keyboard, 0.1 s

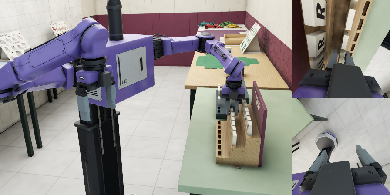R -149 318 786, 0 100 0, -58 0 -81, 94. L 367 539 1243, 0 100 0, -98 0 22, 26. Base. Camera 648, -1 34 94, 100 4 0

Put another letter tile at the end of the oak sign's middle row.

L> r11 w5
